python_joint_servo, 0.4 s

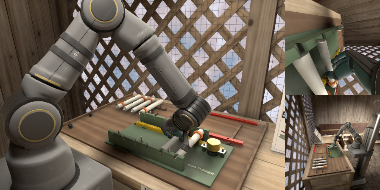R joints 16 35 -25 114 -104 -68 -14, 446 -124 917, 59 0 -81, 0 100 0, 16, tips 12 24 105, 18 53 106, 4 53 105. Torso joints 593. Base. Camera -118 -438 1300, 74 59 -34, 61 -79 -4
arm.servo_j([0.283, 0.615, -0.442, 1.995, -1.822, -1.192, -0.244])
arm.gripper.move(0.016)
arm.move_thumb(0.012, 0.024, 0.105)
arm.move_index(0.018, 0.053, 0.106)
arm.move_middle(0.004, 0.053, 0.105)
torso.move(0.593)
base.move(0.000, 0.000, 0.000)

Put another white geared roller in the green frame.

arm.servo_j([0.285, 0.624, -0.439, 1.992, -1.816, -1.190, -0.250])
arm.gripper.move(0.002)
arm.move_thumb(0.013, 0.028, 0.104)
arm.move_index(0.018, 0.049, 0.105)
arm.move_middle(0.004, 0.052, 0.105)
